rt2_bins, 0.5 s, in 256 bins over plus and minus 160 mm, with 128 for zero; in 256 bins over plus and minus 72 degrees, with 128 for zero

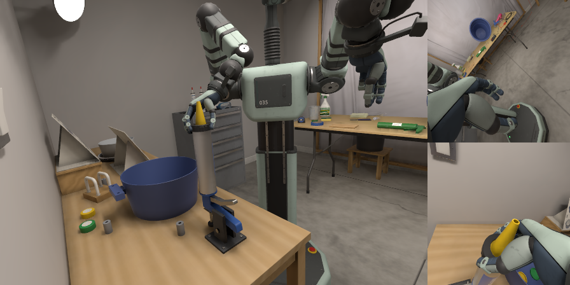R 501 -183 333, 48 12 -87, 24 -97 0, 49, tips 19 10 105, 21 68 106, 6 74 107, -11 73 102. L 490 225 376, -1 -1 -100, 87 -49 0, 46, tips 13 -10 104, 20 -69 105, 5 -68 105, -8 -34 56. Base. Camera 1052 32 433, -92 -30 -24, -29 95 -10

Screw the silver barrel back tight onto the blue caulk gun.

0 127 128 128 128 128 128 0 124 111 127 126 147 128 127 141 127 128 141 128 127 128 128 128 128 128 108 128 128 128 128 128 128 128 128 128 128 128 128 128 128 128
